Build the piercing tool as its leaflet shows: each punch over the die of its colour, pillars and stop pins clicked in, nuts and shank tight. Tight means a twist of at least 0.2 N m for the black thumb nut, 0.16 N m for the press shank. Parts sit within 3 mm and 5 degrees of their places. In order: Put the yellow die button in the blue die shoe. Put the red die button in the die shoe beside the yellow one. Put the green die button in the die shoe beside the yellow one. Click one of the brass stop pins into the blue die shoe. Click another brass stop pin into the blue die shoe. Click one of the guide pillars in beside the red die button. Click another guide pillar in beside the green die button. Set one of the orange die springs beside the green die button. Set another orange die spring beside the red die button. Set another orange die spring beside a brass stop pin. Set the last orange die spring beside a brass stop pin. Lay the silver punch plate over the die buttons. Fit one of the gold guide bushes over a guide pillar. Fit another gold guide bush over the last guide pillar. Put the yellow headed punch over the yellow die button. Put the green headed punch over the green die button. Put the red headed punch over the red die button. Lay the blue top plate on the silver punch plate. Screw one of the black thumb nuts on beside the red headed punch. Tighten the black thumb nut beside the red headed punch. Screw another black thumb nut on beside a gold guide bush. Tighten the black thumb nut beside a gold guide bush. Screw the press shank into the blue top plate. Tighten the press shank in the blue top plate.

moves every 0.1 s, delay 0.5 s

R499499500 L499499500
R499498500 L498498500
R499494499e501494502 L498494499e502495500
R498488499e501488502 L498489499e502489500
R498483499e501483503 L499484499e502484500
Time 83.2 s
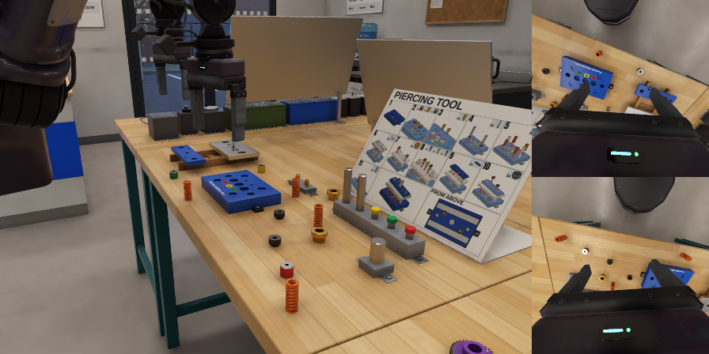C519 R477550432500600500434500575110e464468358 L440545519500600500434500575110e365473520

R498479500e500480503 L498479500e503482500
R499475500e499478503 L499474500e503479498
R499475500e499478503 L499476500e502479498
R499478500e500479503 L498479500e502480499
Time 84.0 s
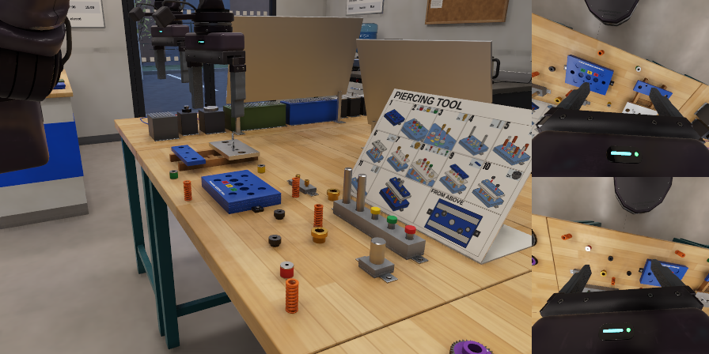C519 R478537432500600500434500575110e464457358 L440533519500600500434500575110e366462519

R499480500e501480503 L498480499e502481500
R498481500e501480503 L498481500e502481500
R498480499e501480503 L498480500e502481500
R499479499e501479503 L499479500e503481500
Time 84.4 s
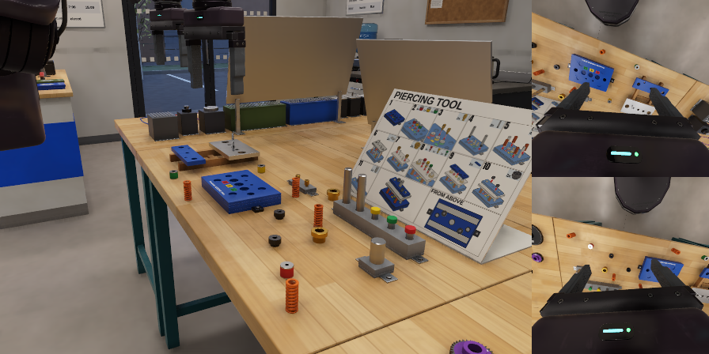C519 R477528432500600500434500575110e464448357 L440524519500600500434500575110e366453519

R499479500e501479503 L499479500e503480500
R498480500e501479503 L498480499e502480500
R498479500e501479503 L498480499e502480500
R498478499e501479503 L499478500e503480499
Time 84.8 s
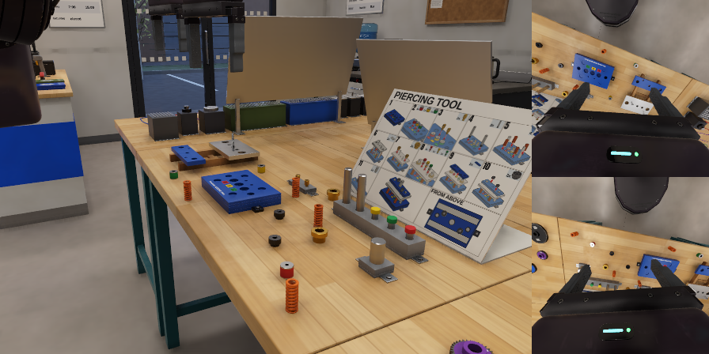C519 R477520432500600500434500575110e464439358 L440515519500600500434500575110e365444519

R499478499e501479503 L499479500e503480499
R499480500e501479503 L498480499e502481500
R498482500e502480503 L498482499e502482501
R498485500e503481503 L498485500e502483502
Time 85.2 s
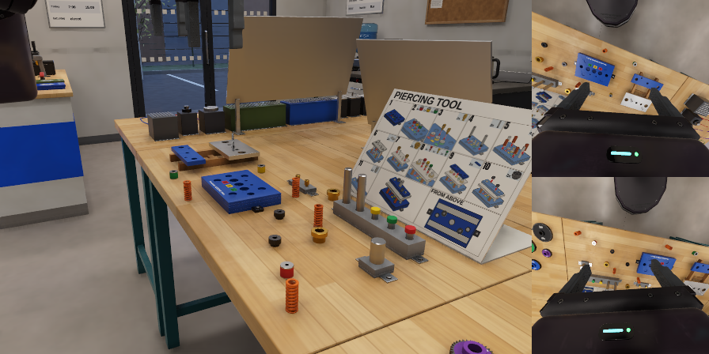C519 R477511432500600500434500575110e464430358 L440506519500600500434500575110e365435519

R499490500e503487503 L498491500e502488501
L498496500
hold
hold
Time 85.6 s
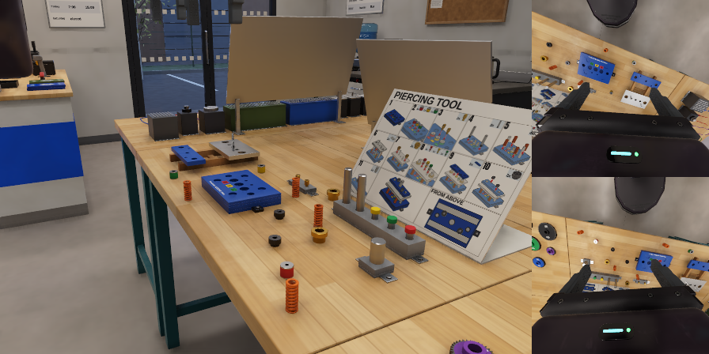C519 R477502432500600500434500575110e464421358 L440497519500600500434500575110e365426519

R498498499
hold
L498499499
R499499499
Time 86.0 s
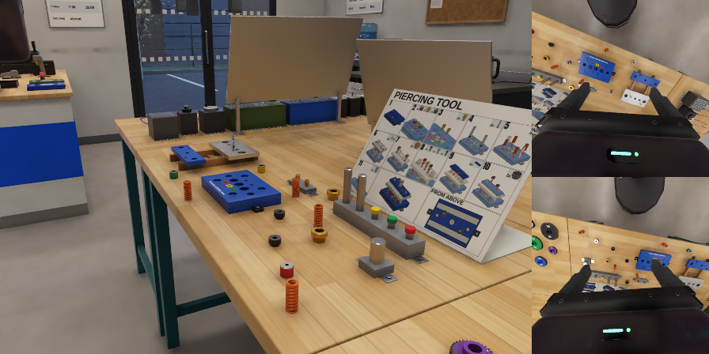C519 R478500432500600500434500575110e464418358 L440495519500600500434500575110e365423520

R501499498
R504498496501499499500
R507498494502498499500
R510499491502497499500e497501492
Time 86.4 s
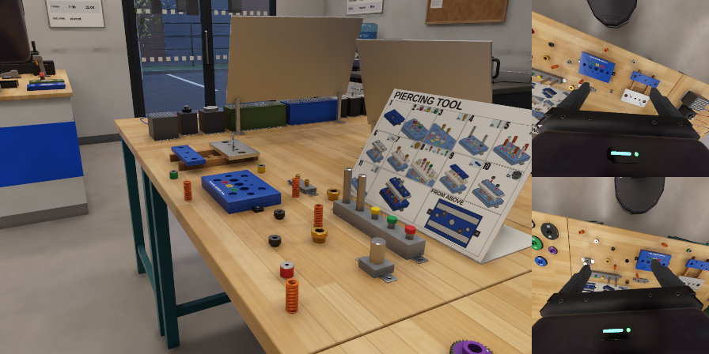C519 R477500432500600500434500575110e464418358 L440495519500600500434500575110e365423520

R512499489503497499500e496501490
R513498488503497498500e496503488
R515499486503496498500e496505486
R516501484504495498500e496508484
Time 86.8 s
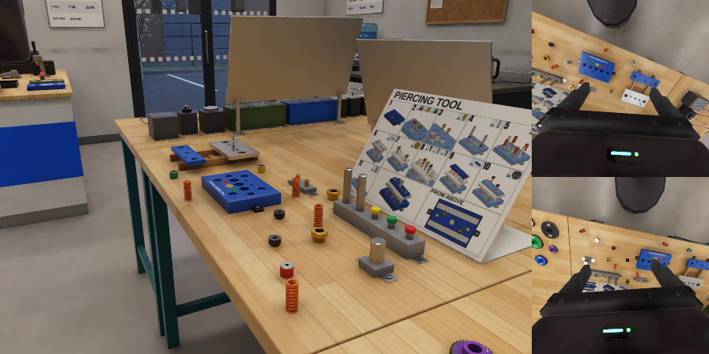C519 R480499430501600502432499573110e464419355 L440495519500600500434500575110e365423520

R516502482504494498500e496509482
R516504480504493498500e496511482
R515506480504491498500e496513481
R514508480505490498500e497516481
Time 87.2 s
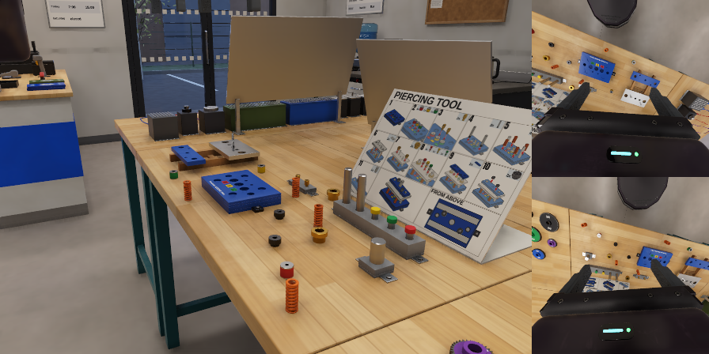C519 R486499426502600506428497570110e462421349 L440495519500600500434500575110e365423520

R512511481505489498500e497518481
R510515482505488498500
R508518485505487498500
R505520488505485497500e501524485
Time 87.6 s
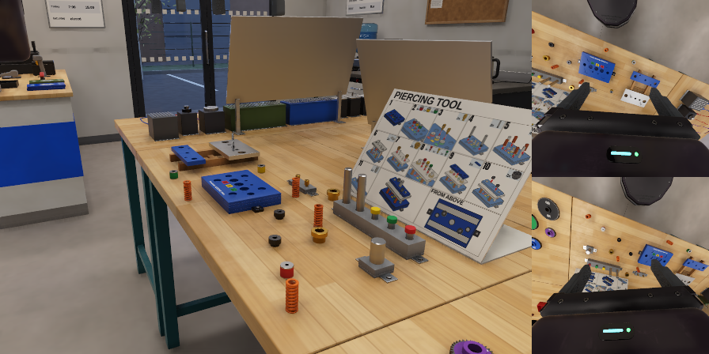C519 R494501417503599513421494561110e460427339 L440495519500600500434500575110e365423520

R501523491505482497500e503527487
R498525495505480498500e506529489
R496527499505479497500e507529492
R493529504505477496500e509531495
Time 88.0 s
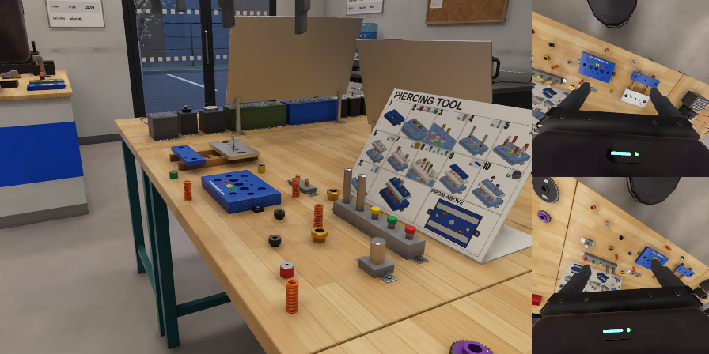C519 R499508410502597522411492544110e458437330 L440495519500600500434500575110e365423520

R489530509505476496500e512533499
R487529513505474496500e515534503
R484528516504472495500e517531507
R483528518504471494500e517528508
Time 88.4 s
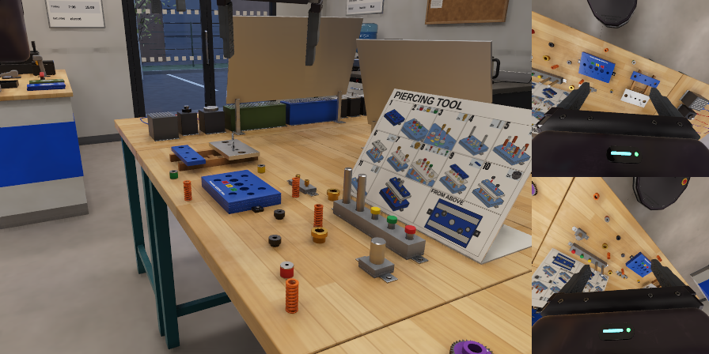C519 R500520407498595531401493515110e459449324 L440495519500600500434500575110e365423520

R481526519504470493500e518527511
R480524520504469493500
R480522520503468492500
R480522518502468492500
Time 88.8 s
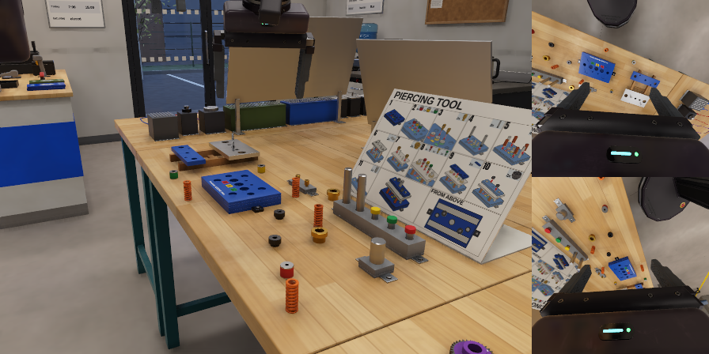C519 R494535414489593535405500470110e464462324 L440495519500600500434500575110e365423520

R481519516502467491500e519512520 Le503500499
R483517513501468490500e518505520
R485516512501466489500e518503522
R486516508500468491500e517501522
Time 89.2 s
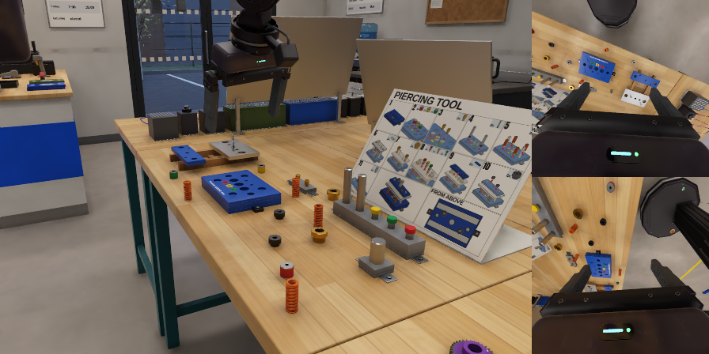C519 R486546423483593533430512429110e471471330 L440495519500600500434500575110e365423520

R490514505499470491500e515498521
R493512502498472490500e514495521
R495510500497474491500e512493520
R498509498497475492500e511493519
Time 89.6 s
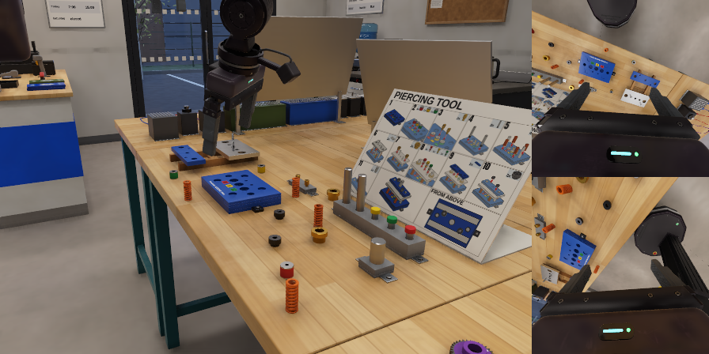C519 R481553428481595527469520407110e479475338 L440495519500600500434500575110e365422520

R500508496497477492500e509491517 Le502501499
R502506495497479492500e507489515
R503504494496481493500e507490514
R504503494496483494500e506491513
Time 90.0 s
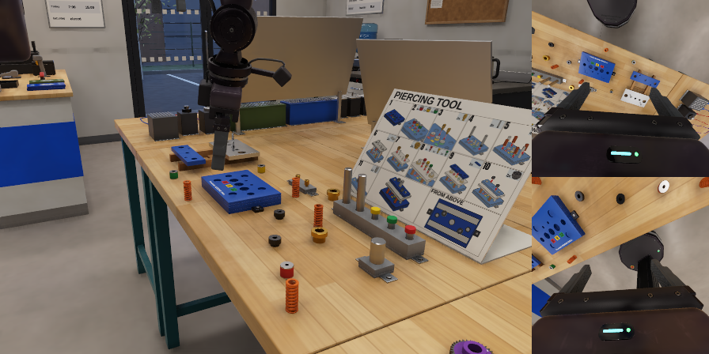C519 R478559429485597516514518403110e484473346 L440495519500600500434500575110e365422520

R504503494497486495500e504491512
R504502495497488495500e503493510
R503501495497491496500e503495509
R502500496497493497500e503496509
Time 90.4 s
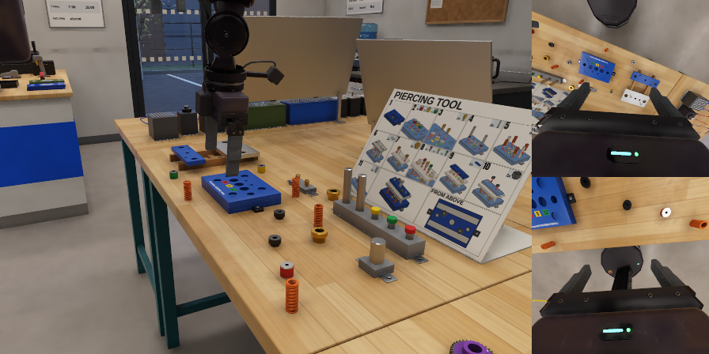C519 R480562427493600506550509414110e487469352 L440495519500600500434500575110e365422519

R502499498499495498500e502494507
R500500498
hold
R498500499499500500500
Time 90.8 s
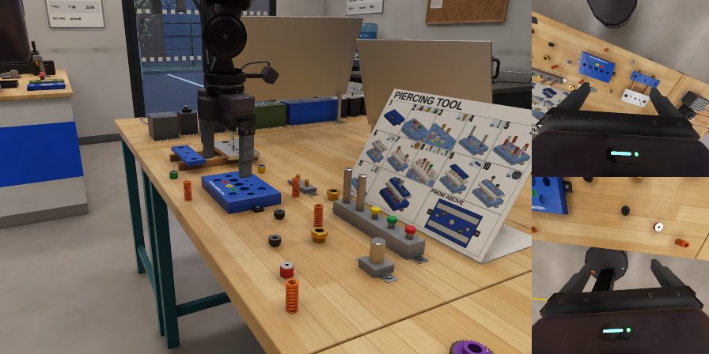C519 R482563425498600501563502422110e488466356 L440495519499600500434500575110e365423519

R499499500
hold
hold
hold
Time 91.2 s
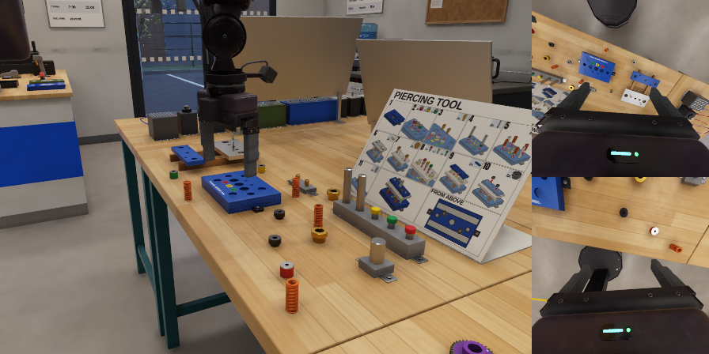C519 R482563424500600501566501425110e489464356 L440495519500600500434500575110e365422520

R497498500
hold
hold
R498499500
B502500499
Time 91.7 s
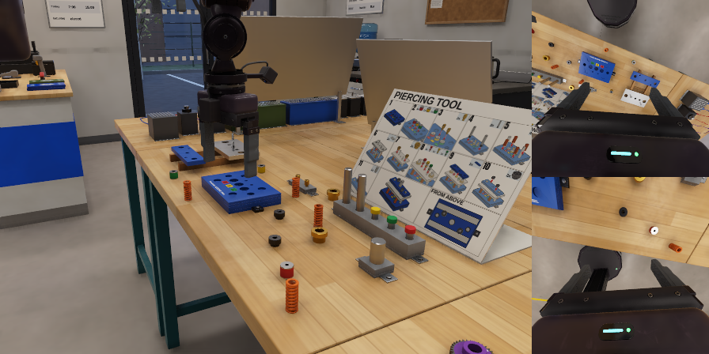C519 R483563424500600500567500425110e489464357 L440495519500600500434500575110e365422520

B508501498
B515502497
B522504496
R501500503500500500500 B528504494
B534505493
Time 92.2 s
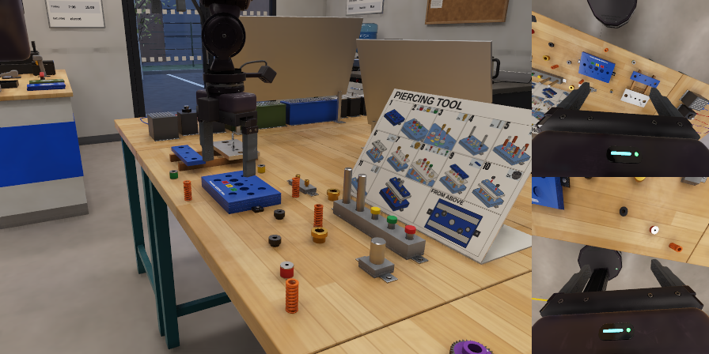C519 R482563424500600500566500425110e489464357 L440495519500600500434500575110e366422520

B538506492
B542506491
B544506490
B546506490
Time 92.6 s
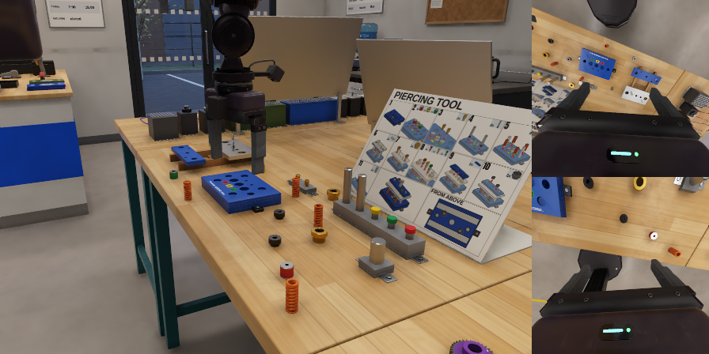C519 R488563429500600500565500424110e494464363 L448495525500600500435500576110e373422527

B547507490
B546507490
B544506490
B542505491
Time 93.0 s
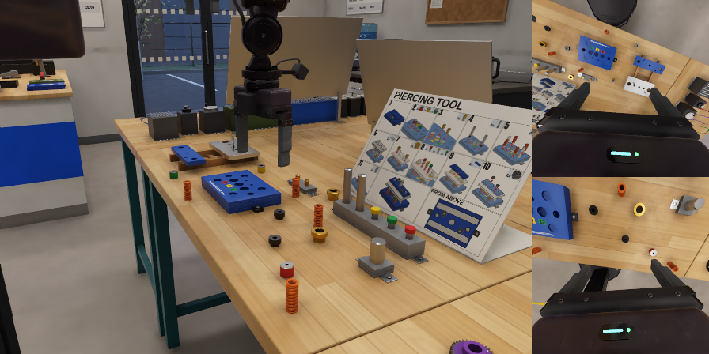C519 R500563440500600500563500423110e504464373 L463495537500600500437500577110e388422541

B538505492
B534505492
B528504493
B522503495
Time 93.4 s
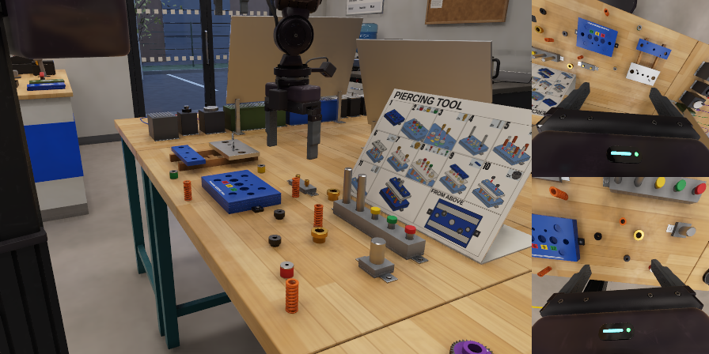C519 R515563452500600500561500421110e516464384 L480495550499600500439500579110e405422555

B515503497
B508502498
hold
hold
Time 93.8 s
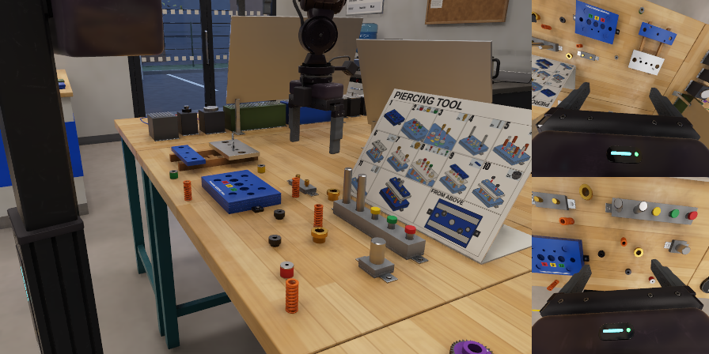C519 R526563460500600500559500419110e525464392 L493495558499600500441500581110e418422566

hold
hold
hold
hold
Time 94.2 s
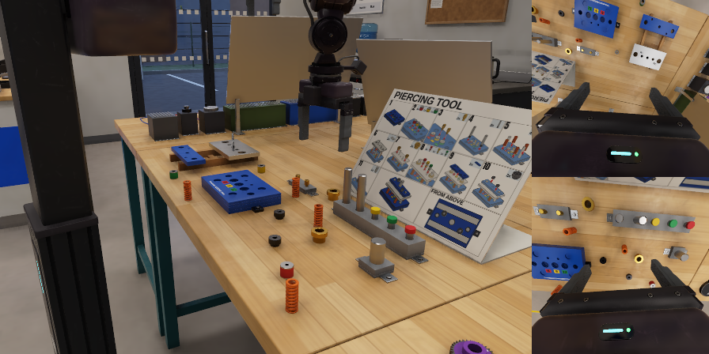C519 R529563463500600500558500419110e528464394 L497495561499600500442500581110e422422569

hold
hold
hold
R494504490500500500460 L497508499500501500460e502501500
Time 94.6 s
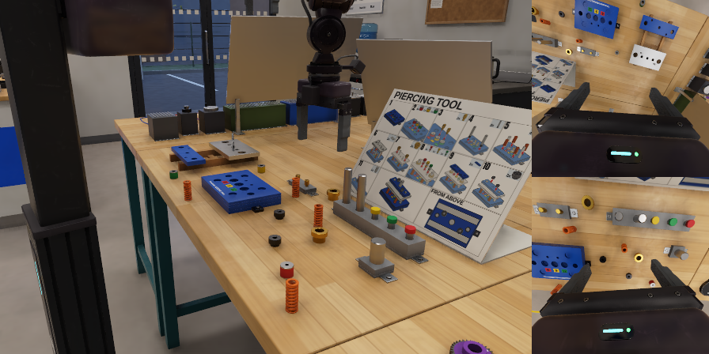C519 R528563462500600500558500419110e528464395 L496495561500600500442500581110e422422569

R491510478500500500460 L498519498500503500460e503505503
R486517464500501500460 L498532497500508500460e505511508
R481522452e470521455 L498543496500513500500e507516511
R478526445500501500460e458523449 L498548495500518499460e508519511
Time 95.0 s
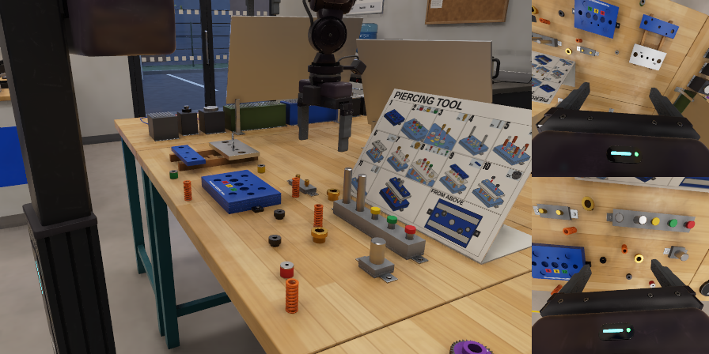C519 R528563462500600500559500419110e528464395 L496495561500600500442500581110e422422569

R477528442500502499460e451515452 L497549495500521499460e510519509
R477528443500502499468e450504460 L497549496500523499460e512518507
R478530445e454495469 L497549497500524499500e514518505
R481533449500501500500e466490481 L498548497500525500500e515518503
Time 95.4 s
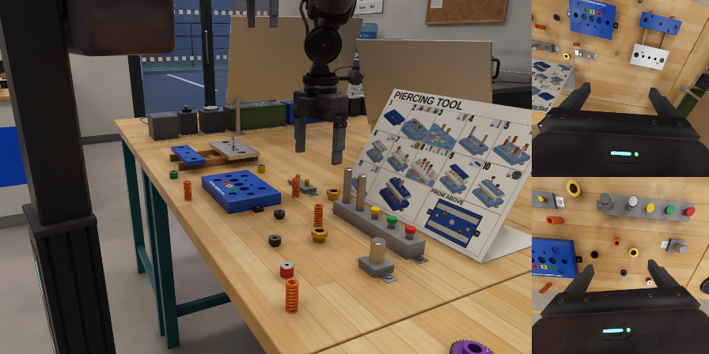C519 R522572445499600500558500418077e519470380 L496511559499600500455500589086e423426572

R484533457e483487492 L498547497500525500500
R489530472e503492502 L499546497500525499500e515524504
R495524487e515500508 L499546496500525499500e513532508
R498514497 L498547497500524499500e513538508
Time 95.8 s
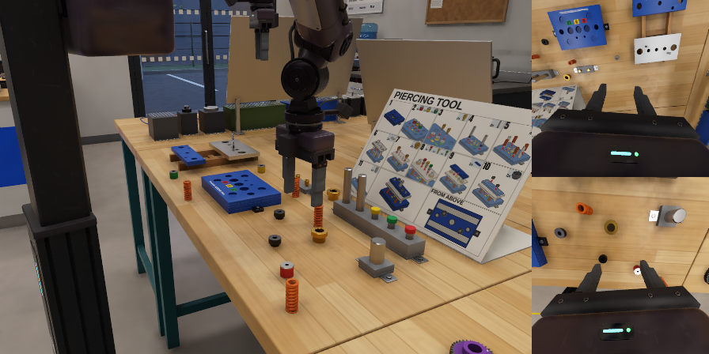C519 R513583422500600500556500417070e497473362 L496530557500600500484500599038e428434576

L497548497500524500500e514536504
L497549496500523499500
L497550495500521499500e514535498
R498499499 L497547496500518499500e511536498
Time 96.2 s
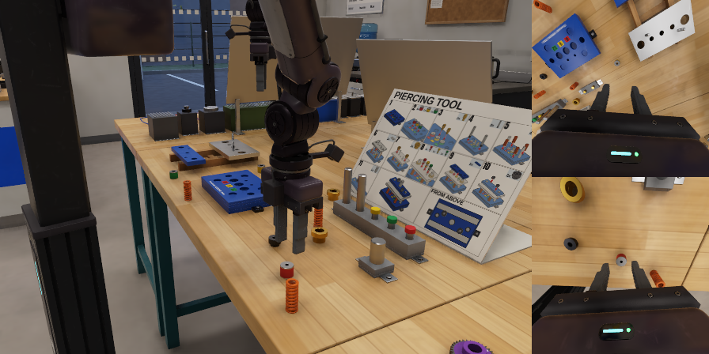C519 R509597409500600500555500417038e496470361 L496551556500600500523500597038e434445578

L498544497500514500500e508537499
L498538498500508500500
L498533498500503499500
L498528499
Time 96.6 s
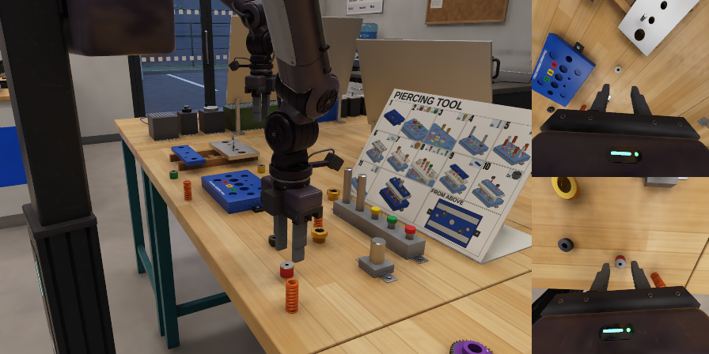C519 R509598409500600500555500417038e496470362 L495574554500600500555500584038e440460579

L498523499
L499513500e502514497
hold
hold
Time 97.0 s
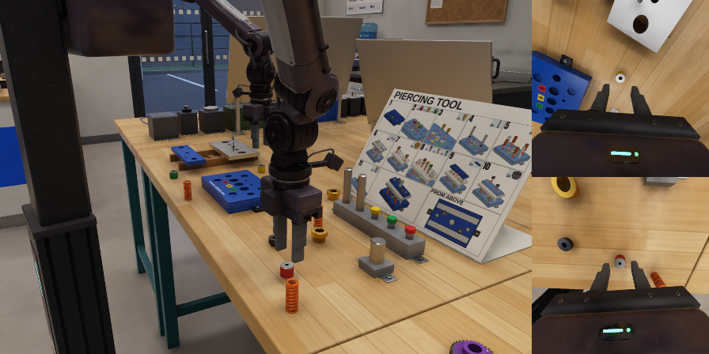C519 R509598409500600500555500417038e496470361 L495593553500600500566500575038e443474577

L498499500
hold
hold
hold
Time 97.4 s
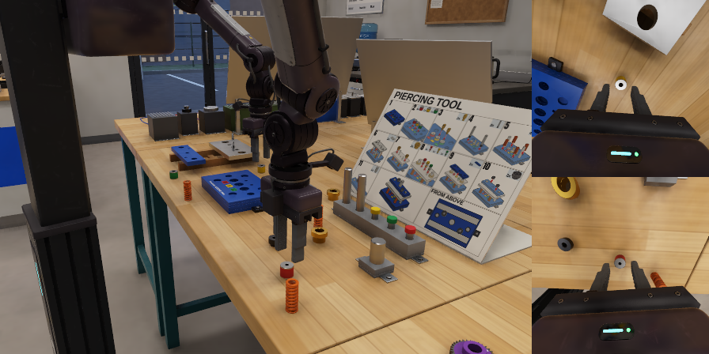C519 R509598409500600500555500417038e496470362 L495598552500600500566500575038e443479576

hold
L498499501
hold
L498499500
L498499500
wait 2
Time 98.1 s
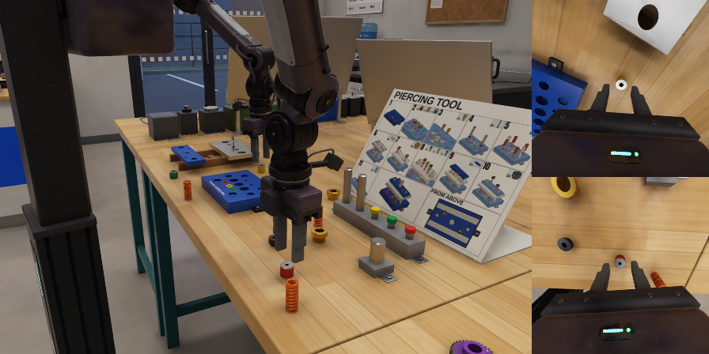C519 R509598409500600500555500417038e496470362 L495598552500600500566500575038e443479576

L499506500
L500513501501500501500
L500516501
L499515500500500500470
L498509500e500511498
hold
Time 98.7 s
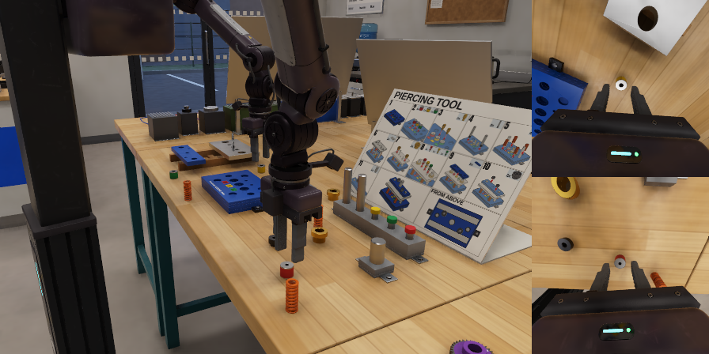C519 R509598409500600500555500417038e496470362 L495599553500600500566500575038e443480576

hold
hold
hold
L499497500
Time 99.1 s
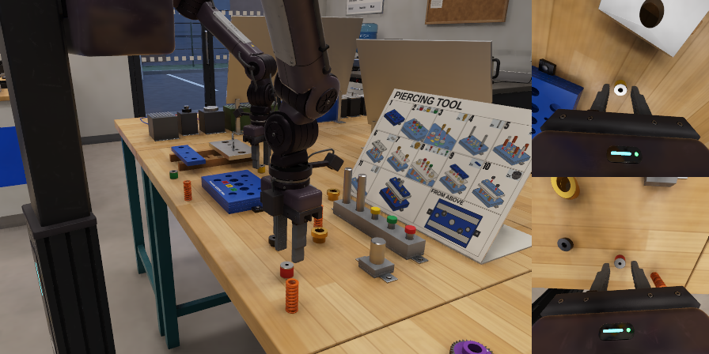C519 R509598409500600500555500417038e496470362 L495605553499600500566500575038e445485574

L498489498e496499504
L497480493e492497507
L492475478
L487475462
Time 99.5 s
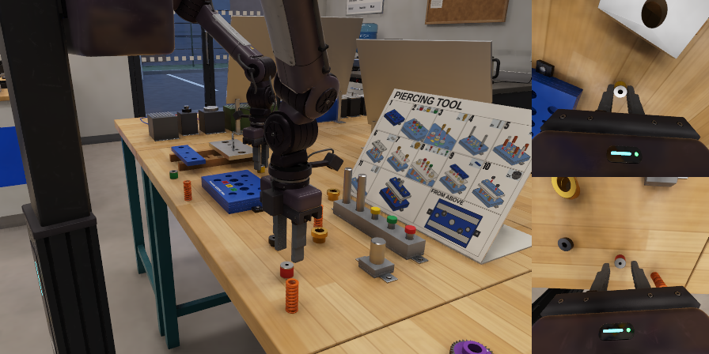C519 R509598409500600500555500417038e496470361 L495605553500600500566500575023e444485574

L483480448
L481485440
L480489437e518504483
L481492440e521504479
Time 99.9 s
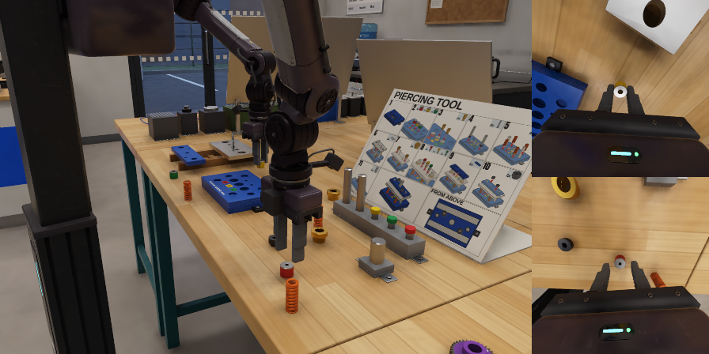C519 R509598409500600500555500417038e496470362 L494598548500600500566500575023e442483577

L484498450
L487504462
L492511479
L496515493
